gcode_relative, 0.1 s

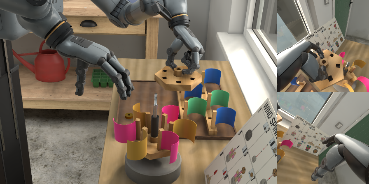R 466 -294 379, 22 1 -98, 97 6 22, 96, tips 17 -13 122, 29 106 123, 6 107 125, -18 107 121. L 553 30 295, -16 -40 -90, -97 26 6, 11, tips 17 -26 108, 25 -64 110, 6 -45 64, -14 -43 56. Base. Camera 828 -1047 812, -31 83 -47, 93 36 2

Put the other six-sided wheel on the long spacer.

T2 G91 G1 X-5.0 Y-11.9 Z-0.1 A0.0 B0.0 C0.0 S0.0
